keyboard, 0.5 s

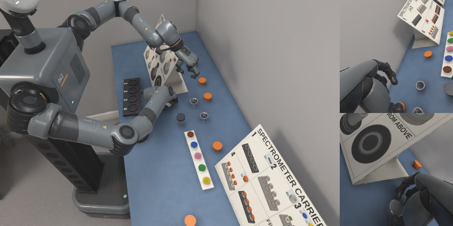R -56 962 823, 5 100 3, 67 -6 74, 16, tips 17 22 107, 26 67 109, 6 44 75, -13 40 66. L 43 732 806, 0 100 0, -89 0 46, 22, tips 18 -19 108, 26 -73 109, 6 -44 75, -13 -40 67. Camera 1768, -4 78 62, 100 6 0

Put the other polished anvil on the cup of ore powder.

R> a22 r44 s27 i1 j1 x16 thumb 1 14 -4 index -1 -12 -6 middle 0 0 -5 ring 0 0 -5
